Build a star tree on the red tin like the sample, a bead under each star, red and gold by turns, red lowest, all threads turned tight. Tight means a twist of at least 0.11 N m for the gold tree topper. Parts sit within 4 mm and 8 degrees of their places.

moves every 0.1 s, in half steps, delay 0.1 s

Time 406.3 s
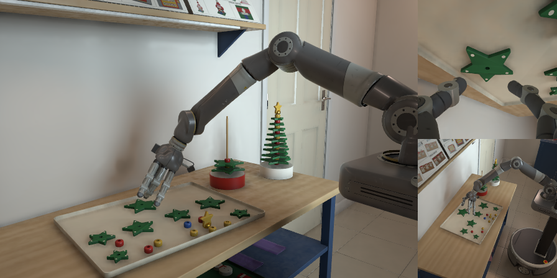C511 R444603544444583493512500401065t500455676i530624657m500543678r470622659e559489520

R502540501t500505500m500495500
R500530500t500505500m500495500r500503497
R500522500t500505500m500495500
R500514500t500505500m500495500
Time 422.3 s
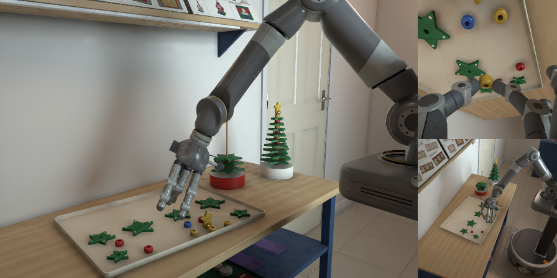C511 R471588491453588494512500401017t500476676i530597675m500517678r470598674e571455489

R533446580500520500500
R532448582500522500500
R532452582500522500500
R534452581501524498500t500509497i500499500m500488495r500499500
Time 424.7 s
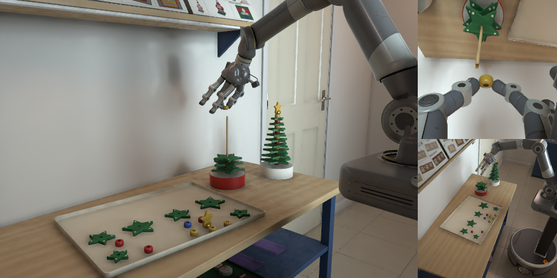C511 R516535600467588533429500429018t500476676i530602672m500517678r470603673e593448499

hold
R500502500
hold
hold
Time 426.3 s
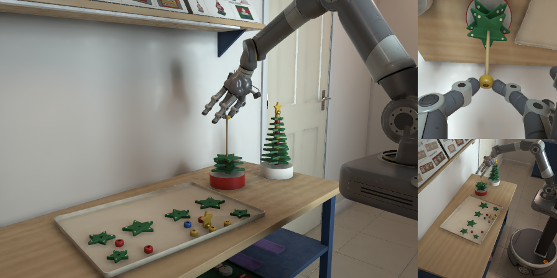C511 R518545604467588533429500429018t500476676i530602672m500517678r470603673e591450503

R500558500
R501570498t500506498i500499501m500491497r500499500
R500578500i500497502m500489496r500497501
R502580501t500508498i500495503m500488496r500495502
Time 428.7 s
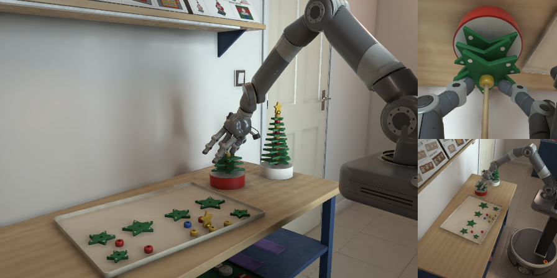C511 R518584604467588533429500429040t500466676i530607670m500530679r470607670e585462517

Ri500512491r500512491
R504490497t500493500i500509493m500507500
R509472491t500492500m500508500r500505496
R526464475500498500500i500503497
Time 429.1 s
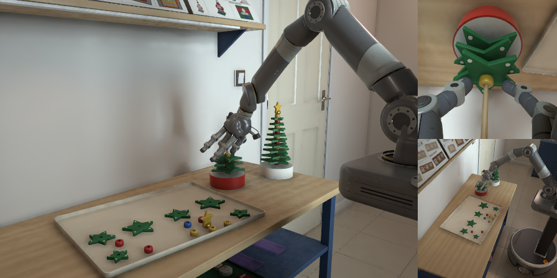C511 R518584603467588533429500429048t500464676i530622660m500535679r470623659e585461517

R547470454502492501500
R549484435501486503500e557456470
R531498417501484503500i500503497e549464472
R502512408501480503500e540476481
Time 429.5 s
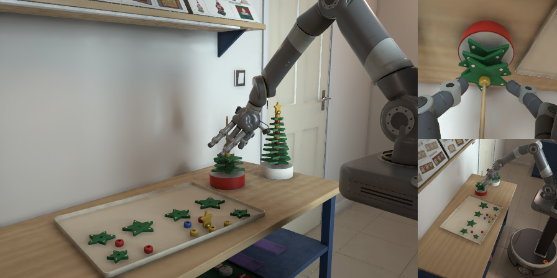C511 R526577594464587532433500425060t500457676i530622659m500541679r470625657e595453510

R480520408503478504500e528488493
R465524410503478504500
R457528413500476504500
R453530418500476504500
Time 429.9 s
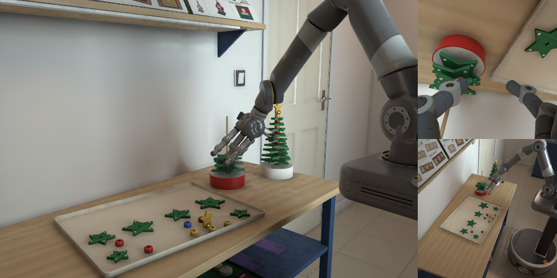C511 R522581574457586528446501416060t500457676i530622659m500541679r470625657e601449508

R451532421502478505500
R451536421502480505500
R453542427500482504500
R460548439500484504500
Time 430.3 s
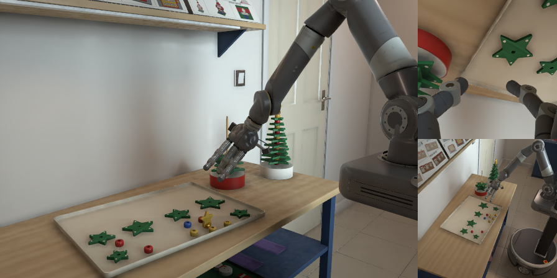C511 R512588556450584522461501408060t500457676i530622659m500541679r470625657e600452513

R472552456501490503500
R484550473499494502500
R494544488
R500528500
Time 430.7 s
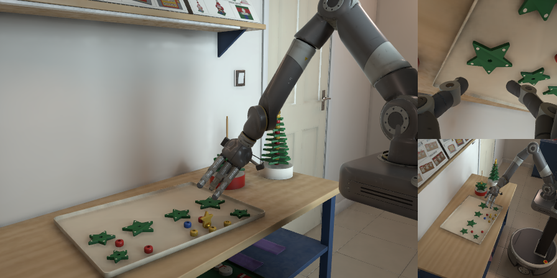C511 R505599545447583518469500405060t500457676i530622659m500541679r470625657e595460520

R501512503
R500502500
hold
hold
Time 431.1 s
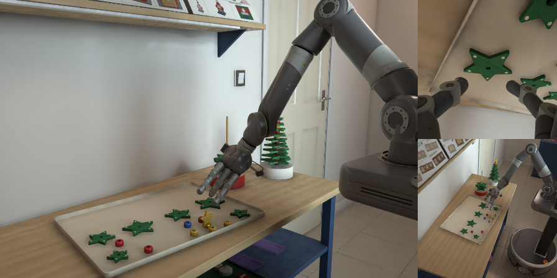C511 R505603545447583517469500405060t500457676i530622659m500541679r470625657e594463523

R501516498t500505500i500503497m500494500
R501534498
R501538498t500505500m500494500e492530527
R501532498t500506499i500503497m500494499e495526524
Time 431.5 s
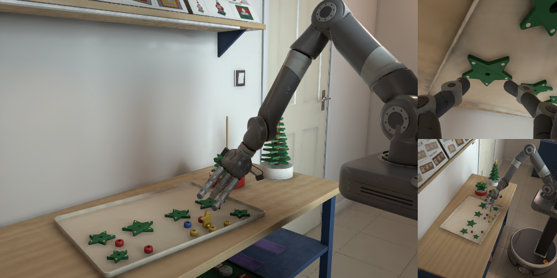C511 R505608545447583517469500405052t500461676i530622660m500536679r470625657e592465525

R501522498t500506499m500493499e495520515
R500514500t500505500e496512509
R500510500t500504500m500495500e497508507
Rt500504500m500495500e498504504
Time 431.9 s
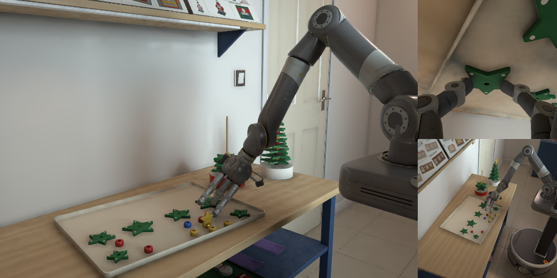C511 R505613545447583517469500405040t500466676i530621660m500530678r470625657e591470529

R500502500t500505500m500501500
hold
Rt500504500
Rt500504500
Rt500504500
Rt500500501m500499500
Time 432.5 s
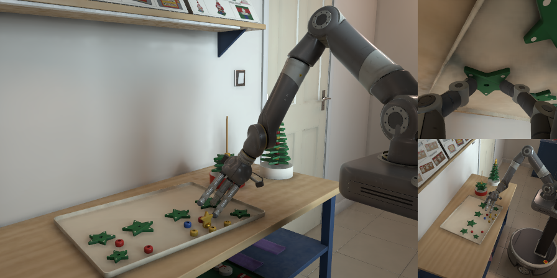C511 R505613545447583517469500405034t500473676i530621660m500530678r470625657e591470530

Rt500508497i500502498m500486496r500498502
Rt500516494i500498501m500474491r500494505
Rt500523491i500495504m500465486r500491508
Rt500520492i500494505m500469488r500492506
Rt500515495i500494504m500476492r500492506
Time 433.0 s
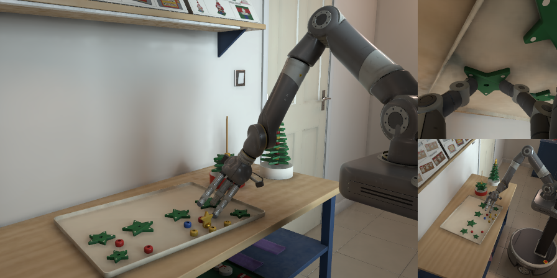C511 R505613545447583517469500405033t500473676i530614666m500529678r470618663e591470530

Rt500516494i500496503m500475491r500492506
R500498500t500519493i500497502m500470489r500492505
R500484500t500518493i500496503m500472489r500492505
R500464500t500512496m500480494r500493504
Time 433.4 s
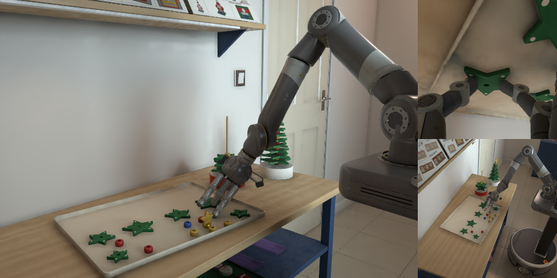C511 R505613544447583517469500405033t500473676i530609669m500529678r470608670e591470530

R502442505t500510497i500498501m500484495r500493504
R503426512
R505412522500504500500t500511496m500482494r500496502
R509406528500506500500t500514495i500498501m500479493
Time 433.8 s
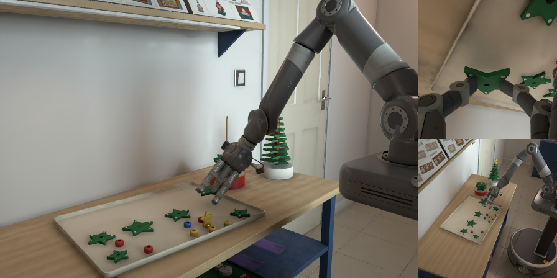C511 R505599546447583517469500405033t500473676i530606671m500529678r470600674e595461522

R510404534500508500500t500516494i500497502m500475491r500498501
R510406538500512500500t500518493i500497502m500472489r500498501
R511406541500512500500t500520492m500468487
R512406539500512500500t500522491m500465485e510462427
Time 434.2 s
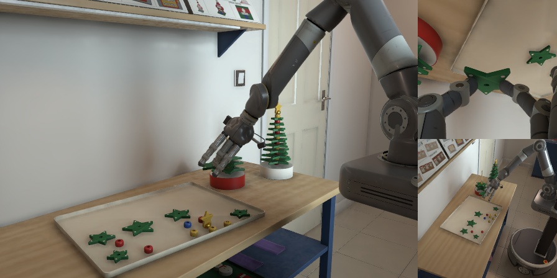C511 R508578554448583521462500408033t500473676i530603673m500529678r470598675e601449508

R512408544500514500500i500501499r500499500e503470428
R509408542500516500500i500501499e507476439
R513412546501516498500i500500499r500499500
R516412550501514498500i500498501r500498501
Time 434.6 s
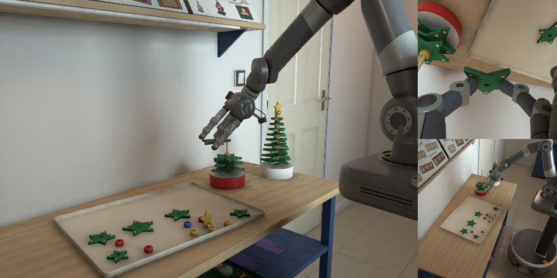C511 R510557563451583527452500412033t500473676i530603673m500529678r470597676e604442493

R515416552500514500500i500496502
R515418556500514500500i500495503
R518424564500514500500t500520492i500496502m500469487r500499500
R521434572500514500500t500515495i500496502m500477492r500497501
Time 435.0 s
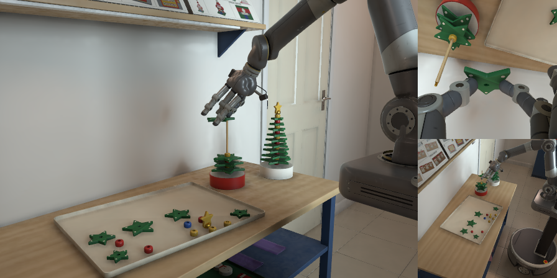C511 R514539575454583532443500418033t500473676i530599675m500529678r470595677e607440487

R523456577500510500500t500511496m500482494
R524478580500508500500t500510497m500484495r500499500
R522496575501506498500i500499500r500501500
R517504561502504501500r500502499
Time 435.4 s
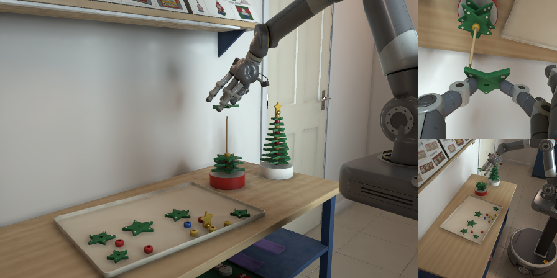C511 R520530592457583535437500423033t500473676i530596676m500529678r470592677e606441492

R510512538
R508516521i500499500
hold
R500504500
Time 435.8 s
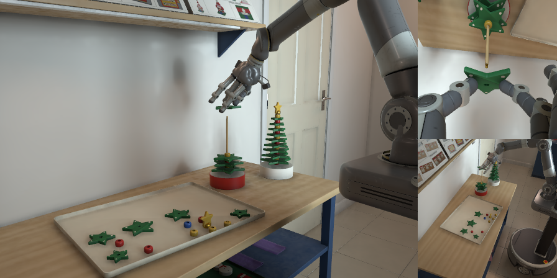C511 R522533600457583536436500423033t500473676i530595676m500529678r470594676e605444498

R501500498
hold
R500502500
R500510500
R502520501
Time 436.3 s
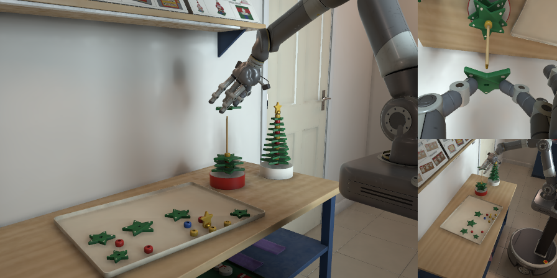C511 R522533600457583536436500423033t500473676i530594676m500529678r470594676e605444498

R502526501
R502526501
R500520500
R500516500
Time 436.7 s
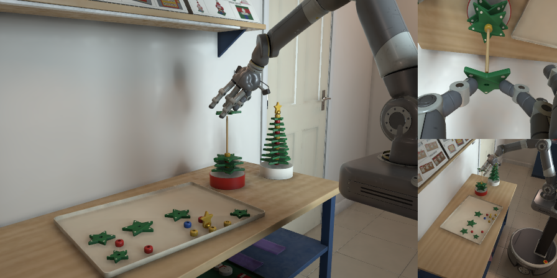C511 R522539600457583536436500423033t500473676i530594676m500529678r470594676e604445500

R500514500
R500514500
R500514500
R500514500
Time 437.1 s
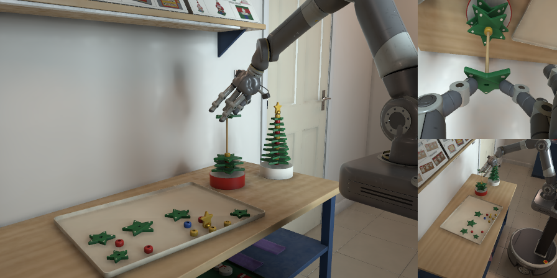C511 R522542600457583536436500423033t500473676i530594676m500529678r470594676e604445501

hold
hold
hold
hold
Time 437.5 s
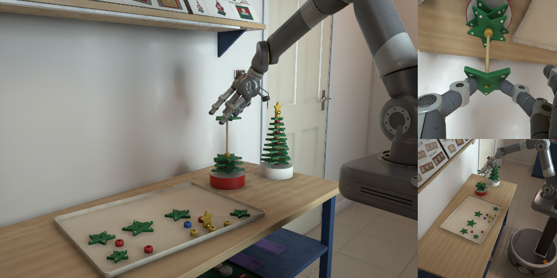C511 R522544600457583536436500423033t500473676i530594676m500529678r470594676e603446502

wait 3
R503498499
hold
Rt500511496m500482494
R501500498t500513495m500479493
R501510498t500517494m500473490
R501530498t500515495m500477492
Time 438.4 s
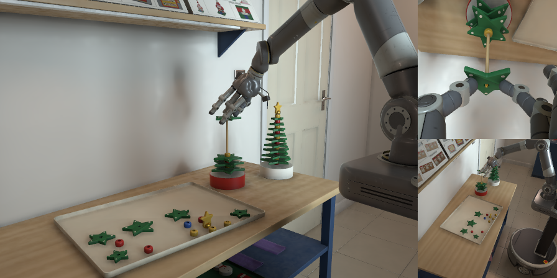C511 R522544600457583536436500423033t500473676i530594676m500529678r470594676e604446502

R501554498t500512496i500499500m500480494r500499500
R503576499t500515495m500477492
R503614499t500517494i500501500m500473491r500501500
R503652499t500519493i500501500m500470490r500501500
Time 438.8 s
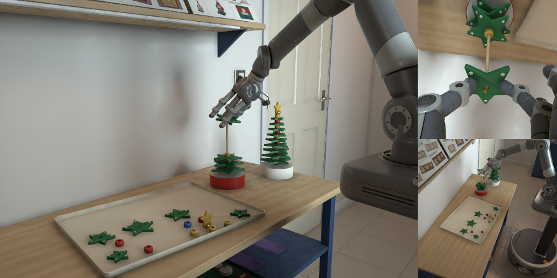C511 R522547600455580539436501423034t500472675i530593676m500530677r470593676e604446504

R492510512498500499500t500520493m500468489
R494506508
hold
hold
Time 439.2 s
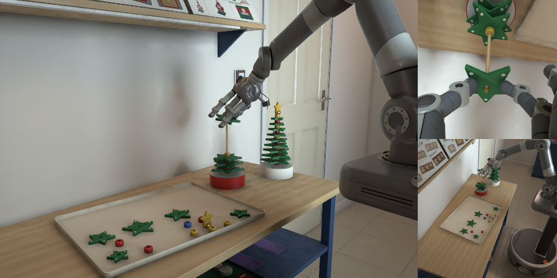C511 R522547601454579540436501423033t500473675i530595676m500530677r470594676e605446503

hold
R497508505
R498506504
R499506502
R499504502
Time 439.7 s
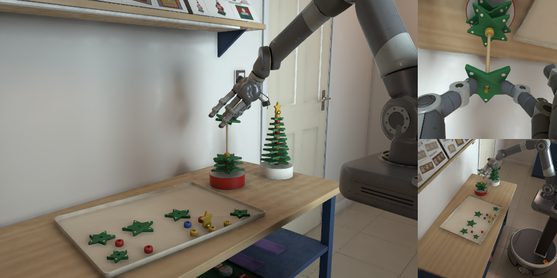C511 R522547601454580539436501423033t500473675i530595676m500530677r470594676e605446503

R499502502
R499500502499500497500t500522492m500465486
R502496501495500496500
R502492501494502495500t500521493m500467488
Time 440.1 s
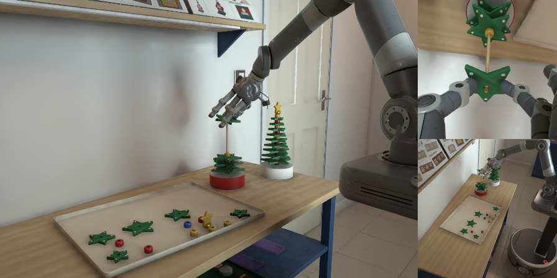C511 R522547601455581538436501423033t500473675i530595676m500529677r470594676e604446503

R502492501495502496500t500515495i500498501m500476492r500498501
R502494501t500510497i500497501m500484495r500497501
Ri500499500r500499500
hold
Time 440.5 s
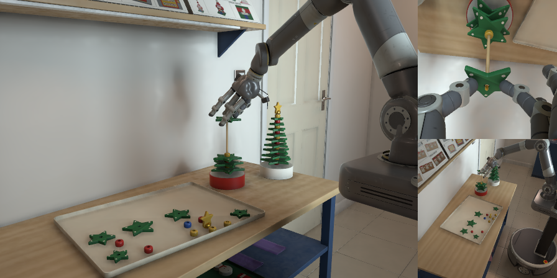C511 R522545601457583536436501423033t500473675i530592677m500530678r470592677e603446503

Rt500511497i500502499m500482494r500502499
Rt500513496m500478493
R501498498t500509497m500483495r500501500
Rt500512496m500480493
Rt500514495m500476492
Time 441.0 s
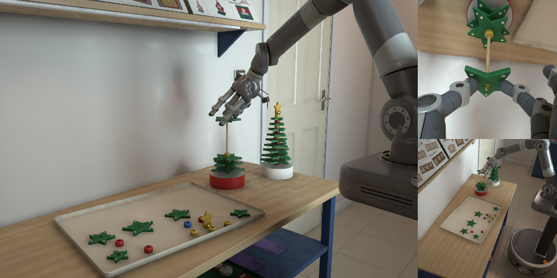C511 R522545601457583536436501423033t500473675i530594676m500530678r470594676e603446502

R500504500m500477492
R500510500t500511497i500499501m500481494r500499500
R501514498t500509497m500483495
R501516498i500500501
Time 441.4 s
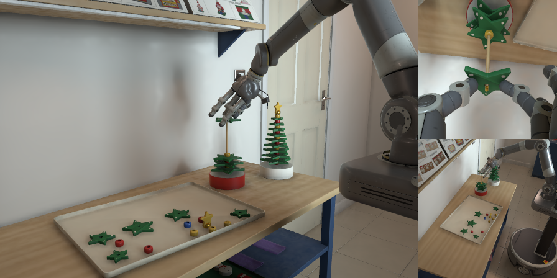C511 R522546601457583536436501423033t500473675i530594676m500530678r470594677e603446503

R502522501i500501500r500501500
R502530501t500511496i500501499m500482494
R502534501t500510497m500483495
R502542501t500512496m500480493
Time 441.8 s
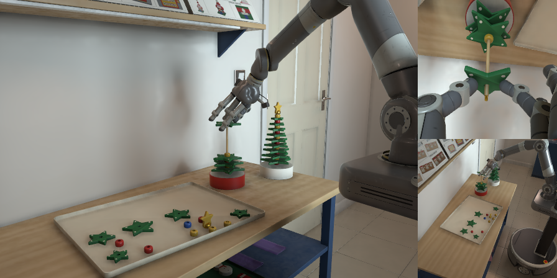C511 R522551601457583536436501423033t500473675i530594677m500529678r470594676e602447505

R501558498t500511496m500482494
R502572501t500513496m500478493
R502574501t500516495m500475491
R503568499t500513496i500499500m500478493
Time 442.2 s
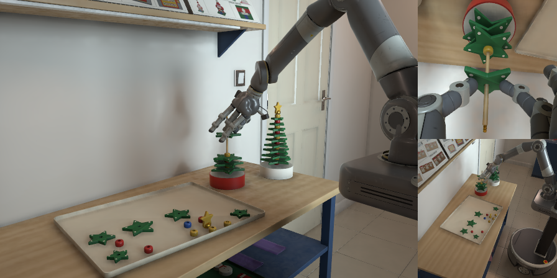C511 R522563601457583536436501423033t500473675i530594676m500529678r470594677e601451510

R503558499t500515495m500475491
R502546501t500518493m500471489
R502534501t500520492i500501500m500468487
R501520498t500522491m500465485
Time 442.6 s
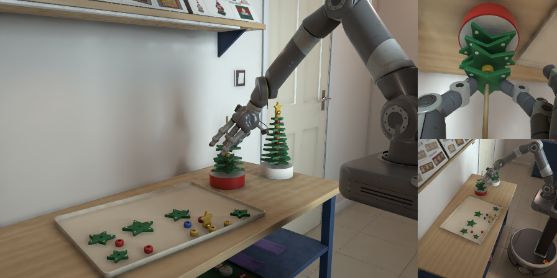C511 R522577601457583536436501423033t500473676i530593676m500530678r470594677e600456517

R501508498
Rt500520492m500467487
R502500501t500515495i500498501m500476491r500498501
Rt500509497i500497501m500484495
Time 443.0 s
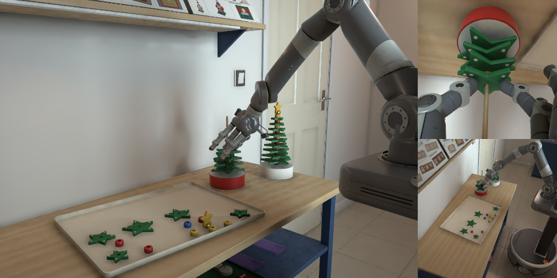C511 R522579601457583536436501423033t500473675i530594677m500530678r470593677e599457519

Rt500508497i500501500m500485495r500501500
R502502501t500500499i500513494m500493498r500513493
Rt500491500i500522488m500504499r500524486
Rt500487501m500508500r500519489
Rt500488501i500516489m500510501r500516489
